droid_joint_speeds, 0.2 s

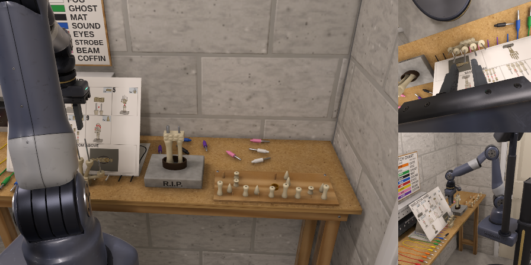R joints -31 19 97 0 65 -163, 384 197 203, 0 -1 -100, -25 97 -1, 28. Torso joints 508. Base. Camera -329 -404 674, 82 28 -50, 31 -95 -1

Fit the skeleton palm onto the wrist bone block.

[0.00, 0.11, 0.14, 0.00, -0.24, 0.01, 0.85, 0.000, 0.000, 0.000, 0.00]
